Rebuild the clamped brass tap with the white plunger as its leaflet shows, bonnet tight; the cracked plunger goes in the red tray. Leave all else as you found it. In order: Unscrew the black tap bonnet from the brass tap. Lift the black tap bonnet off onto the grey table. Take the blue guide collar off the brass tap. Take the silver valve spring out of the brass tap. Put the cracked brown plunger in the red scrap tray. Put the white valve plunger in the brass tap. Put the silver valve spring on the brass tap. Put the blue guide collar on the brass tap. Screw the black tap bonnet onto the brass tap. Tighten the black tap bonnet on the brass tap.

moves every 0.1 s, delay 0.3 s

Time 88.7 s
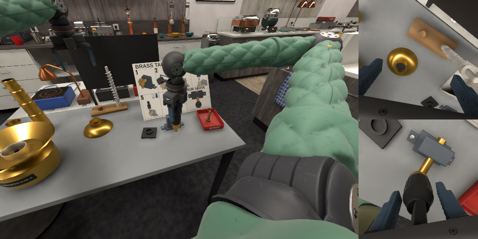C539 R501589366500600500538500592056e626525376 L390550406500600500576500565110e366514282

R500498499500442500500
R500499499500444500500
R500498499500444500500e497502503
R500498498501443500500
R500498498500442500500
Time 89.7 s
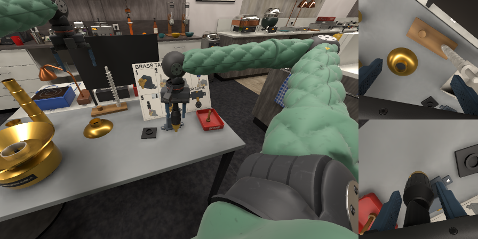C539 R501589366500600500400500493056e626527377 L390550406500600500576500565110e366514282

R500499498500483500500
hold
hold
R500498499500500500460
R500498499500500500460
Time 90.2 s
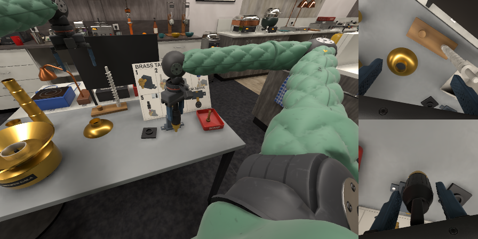C539 R501589366500600500433500426056e626529377 L390550406500600500576500565110e366514282

R500499499500500500460
R500499499500500500490
R500499499500502500490
R500499499500518500490
R500499499500540500500
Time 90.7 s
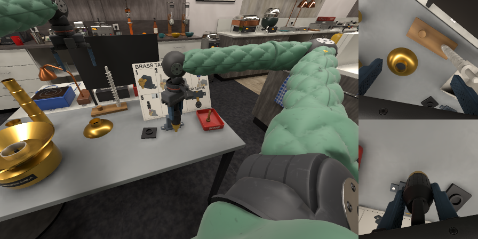C539 R501589366500600500433500426041e626529377 L390550406500600500576500565110e366514282

R500499499500554500500
R500499499500557500500e496497501
R500499499500558500500
R500499499500557500500e495500502
R500499499500558499500
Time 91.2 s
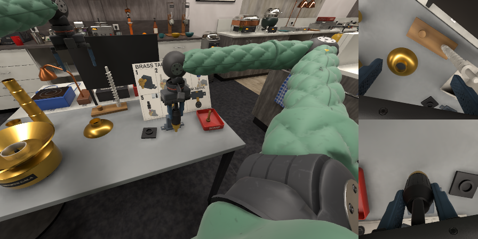C539 R501589366500600499407500463041e626528377 L390550406500600500576500565110e366514282

R500499499500557500500
R500499499500556500500e495496501
R500499499500556499500
R500499499500557500500e495499502
R500499499500558500500
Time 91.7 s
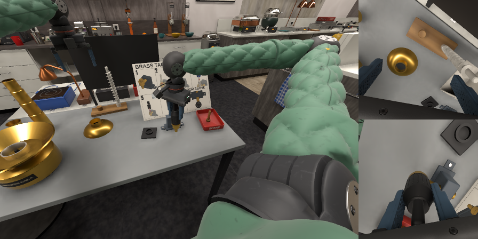C539 R501589366499600500421500561041e626527376 L390550406500600500576500565110e366514282

R500499499500558500500
R500499499500558500500e496495501
R500499499500558500500
R500499499500558500500e496498502
R500499499500557500500
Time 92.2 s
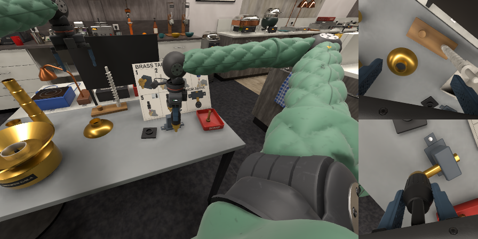C539 R501589366500600500509500600041e626525376 L390550406500600500576500565110e366514282

R500499499500557500500
R500499498500557500500e496498502
R500499498500557500500
R500499499500558500500
R500499499500557500500e497496501
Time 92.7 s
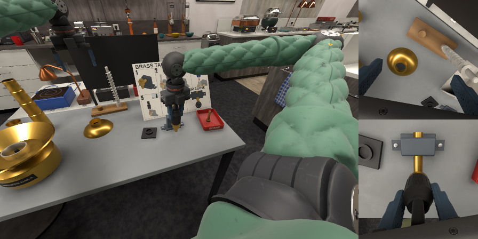C539 R501590366500600500590500544041e626523376 L390550406500600500576500565110e366514282

R500499499500558500500
R500499499500558500515
R500499498500543500500e497498502
R500499498500522500500
hold
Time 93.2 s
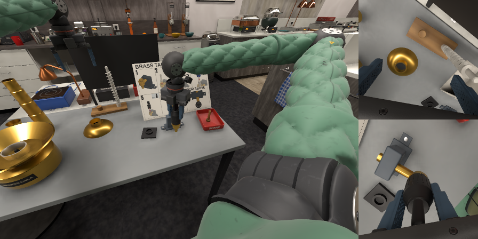C539 R501589366500600500585500447041e626522376 L390550406500600500576500565110e366514282

R500498499
R500498499500486500500
R500498499500464500500
R500498498500448500500e498504503
R500498498500443500500
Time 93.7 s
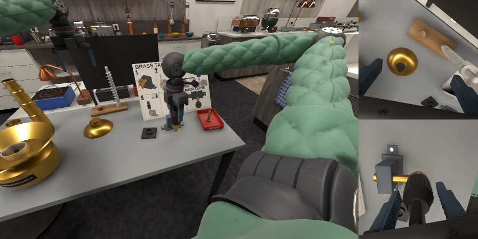C539 R501590366500600500558500419056e626521375 L390551406500600500576500565110e366514282

R500499499500442500500
R499498499500442500500e499502503
R500498498500443500500
R500498498500442500500
R500499499500443500500e498504503
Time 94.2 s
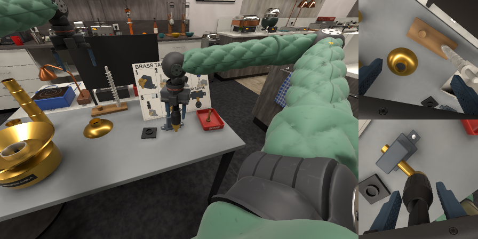C539 R501590366500600500599500489056e626522376 L390550406500600500576500565110e366514282

R500499499500444500500
R500499499500442500500
R500498499500443500500e497504503
R500498499500443500500
R500499499500442500500
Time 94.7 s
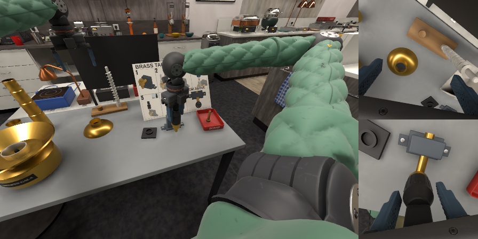C539 R501590366500600500562500579056e626525376 L390550406500600500576500565110e366514282

R499498499500443500500e497503503
R499498498500443500500
R500498498500443500500
R500498498500442500500e498503503
R500498499500442500500
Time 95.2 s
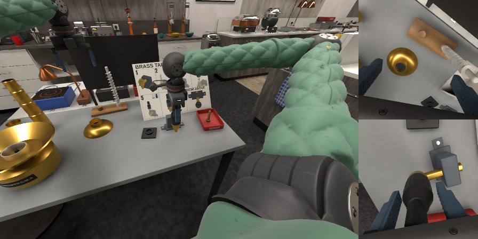C539 R501590366500600500466500594056e626526376 L390550406500600500576500565110e366514282

R500499499500443500500
R500499499500442501500
R500499498500444501500e498505502
R500498498501444500500
R500498499501442500500
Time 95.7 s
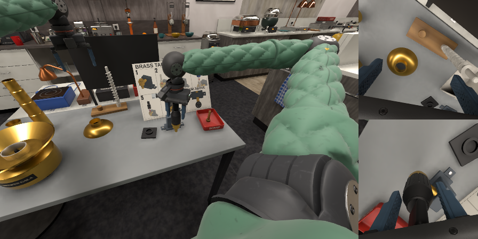C539 R501590366500600499402500519056e626527377 L390550406500600500576500565110e366514282

R500498499500453500500e499502502
R500498499500475500500
hold
hold
R500499498
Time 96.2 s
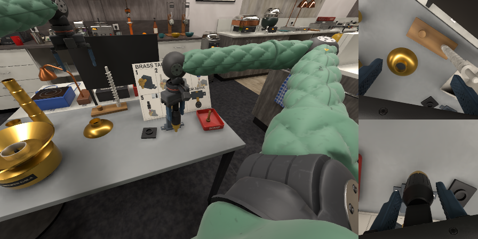C539 R501589366500600500428500431056e626528377 L390550406500600500576500565110e366514282

hold
R500499499500500500460
R500498499500500500460
R500498499500500500460
R500498499500500500490
R500498499500503500490
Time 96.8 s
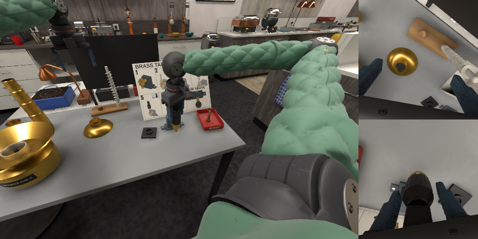C539 R501590366500600500433500426056e626528377 L390550406500600500576500565110e366514282

R500498499500521500490
R500498499500542500500e498500502
R500498499500554500500
R500498499500556500500
R500498499500557500500e497498501
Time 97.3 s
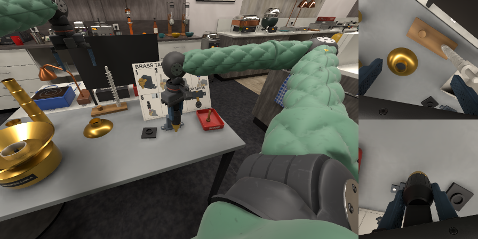C539 R501590366500600500425500433041e626528377 L390550406500600500576500565110e366514282

R500498499500557500500
R500498499500558500500
R500498499500557500500e497496501
R500498499500558500500
R500498499500558500500e496500502
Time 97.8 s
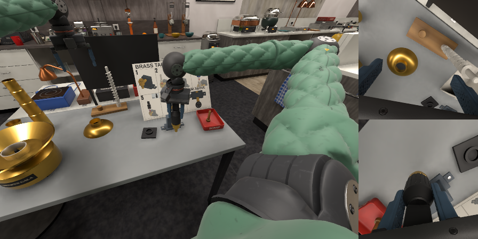C539 R501590366500600500403500525041e626527377 L390550406500600500576500565110e366514282

R500498499500557500500
R500498499500557500500
R500498499500556500500e496496501
R500498499500557500500
R500498499500558500500e495499502
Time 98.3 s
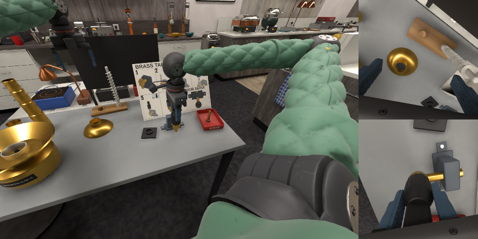C539 R501590366500600500472500596041e626526376 L390550406500600500576500565110e366514282

R500498499500558500500
R500498499500558500500
R500498499500558500500e496495501
R500498499500558500500
R500498499500557500500e496496501
